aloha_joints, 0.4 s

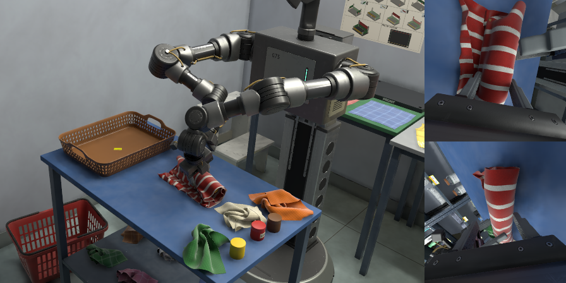R joints 90 17 -122 132 -67 -75 109, 493 -109 74, 76 27 -60, -64 9 -77, 76. L joints 93 -16 -133 45 -54 60 67, 533 -47 53, -44 -20 -88, -90 13 42, 60. Torso joints 707. Base. Camera 1591 918 947, -67 -58 -47, -68 73 7
[1.628, -0.274, -2.326, 0.792, -0.939, 1.055, 1.174, 0.54, 1.564, 0.304, -2.133, 2.304, -1.161, -1.304, 1.900, 0.69, 0.707, 0.000, 0.000, 0.000]

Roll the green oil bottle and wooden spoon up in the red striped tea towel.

[1.629, -0.273, -2.325, 0.793, -0.940, 1.057, 1.174, 0.45, 1.567, 0.297, -2.138, 2.304, -1.174, -1.305, 1.921, 0.69, 0.707, 0.000, 0.000, 0.000]
